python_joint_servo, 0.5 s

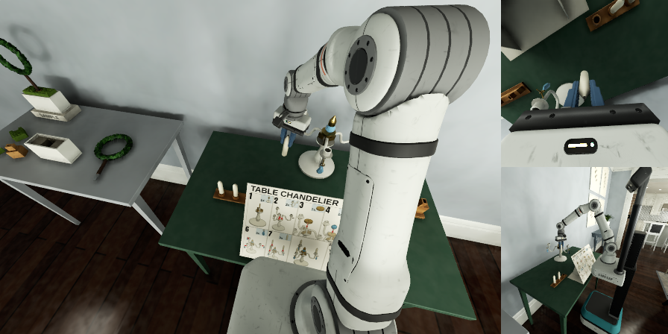R joints -18 24 104 1 51 38, 548 160 1042, 1 1 -100, 36 93 2, 19. Torso joints 545. Base. Head 13 52. Camera -3 167 1570, 60 14 -78, 23 -97 0
arm.servo_j([-0.313, 0.419, 1.823, 0.013, 0.886, 0.671])
arm.gripper.move(0.019)
torso.move(0.545)
base.move(0.000, 0.000, 0.000)
head.move(0.227, 0.901)

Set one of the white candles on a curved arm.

arm.servo_j([-0.082, 0.432, 1.581, 0.015, 1.119, 0.391])
arm.gripper.move(0.015)
